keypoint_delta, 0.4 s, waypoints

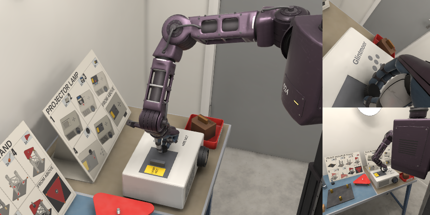R 26 997 1221, 0 100 0, 48 0 88, 18, tips 14 24 104, 20 54 105, 5 55 104, -9 36 47, -18 35 43. Base. Camera 1926, 1 57 82, 100 -2 0

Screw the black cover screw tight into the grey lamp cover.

R500503501507500512493500487t503522492i498486495m500492496r500500500l500500500
